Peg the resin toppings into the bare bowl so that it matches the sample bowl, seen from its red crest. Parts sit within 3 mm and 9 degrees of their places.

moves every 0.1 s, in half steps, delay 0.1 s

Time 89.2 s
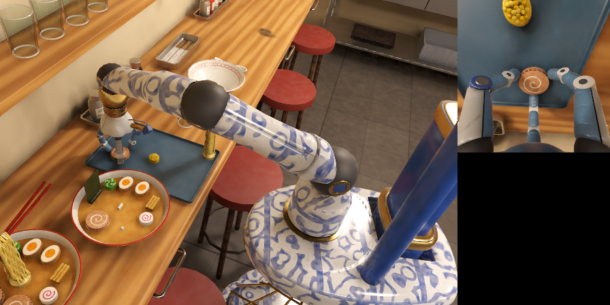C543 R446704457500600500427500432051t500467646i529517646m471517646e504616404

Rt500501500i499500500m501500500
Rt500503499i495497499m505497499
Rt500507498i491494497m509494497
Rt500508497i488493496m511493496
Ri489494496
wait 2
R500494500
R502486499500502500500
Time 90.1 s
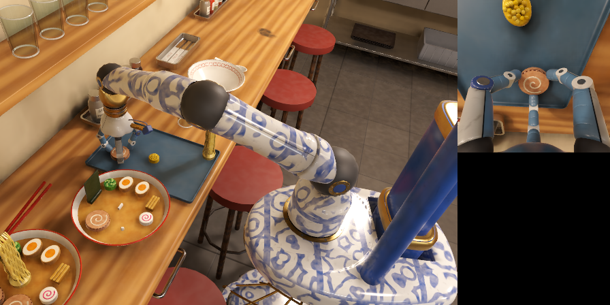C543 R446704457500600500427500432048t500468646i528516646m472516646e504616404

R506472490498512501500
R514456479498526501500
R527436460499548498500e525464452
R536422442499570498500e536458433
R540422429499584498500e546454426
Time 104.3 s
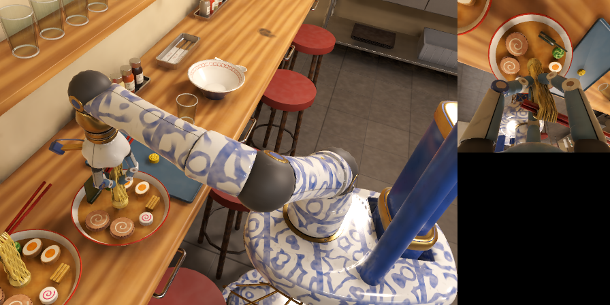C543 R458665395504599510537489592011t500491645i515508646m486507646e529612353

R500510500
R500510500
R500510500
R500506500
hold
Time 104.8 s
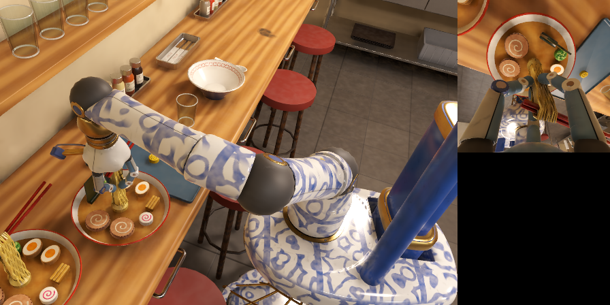C543 R458668395504599510537489592011t500491645i515508646m486507646e528613353

hold
R500502500t500506497i487495493m513495494
R500504500t500502499i495498498m504498498
Rt500499500i501500500m499500500
Rt500499500i501501500m499501500
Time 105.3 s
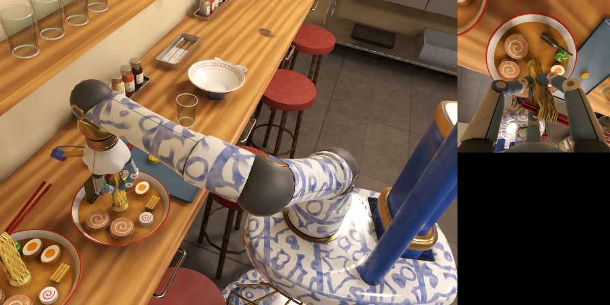C543 R458669395504599510537489592012t500491645i515508646m486507646e528613352

Rt500498500i501501500m499501500
R501498502t500498500i502501500m499501500
R501494502t500492500i505503500m495503500
R500490500t500485501i510506500m490506500
R500486500t500480501i513508500m486509500
R500480500t500479501i516510500m484510500
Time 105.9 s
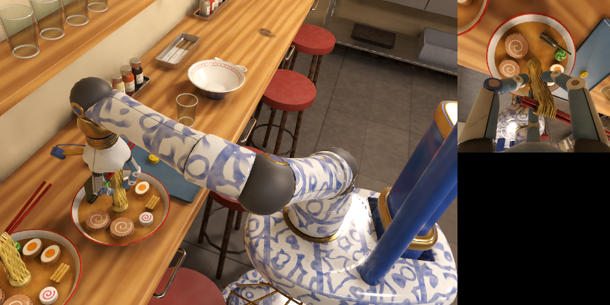C543 R458668395504599510537489592032t500479646i523512646m478512646e528612353

R500470500t500481500i516510500m484510500
R500462500i510506500m490506500
R500446500i504503500m495503500e497486513
R503430501e499482516
R514414502498500501500i499500500e510468520
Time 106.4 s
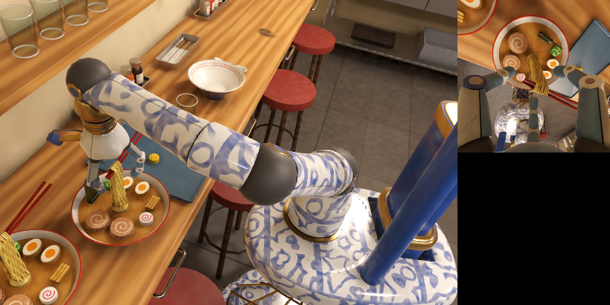C543 R458656395504599510537489592072t500457646i539522646m462522646e529609355

R535406503e525458519
R571424507494500501500e555452502
R599452511490500503500e581452484
R613476511490500503500e596458477
R608490511492500502500e592468479
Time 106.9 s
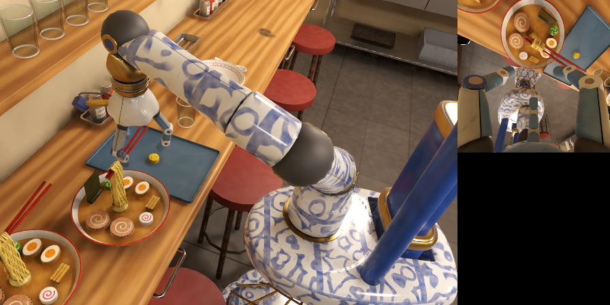C543 R475638396501600505537495593072t500457646i538522646m462522646e540598356

R582498508494500501500e566480485
R552500506
R524502504499500498500
hold
hold
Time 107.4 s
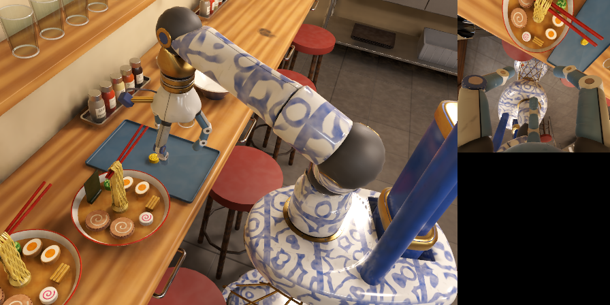C543 R490638397499600500536500593072t500456646i538522646m462522646e556593352

R500500500
hold
hold
hold
hold
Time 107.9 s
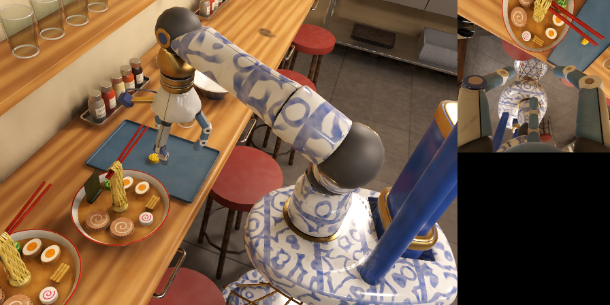C543 R490638397500600500536500593072t500456646i538522646m462522646e556593352

hold
hold
hold
hold
hold
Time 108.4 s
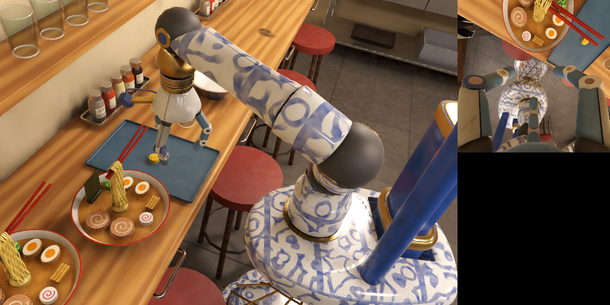C543 R490638397500600500536500593072t500456646i538522646m462522646e556593352

done
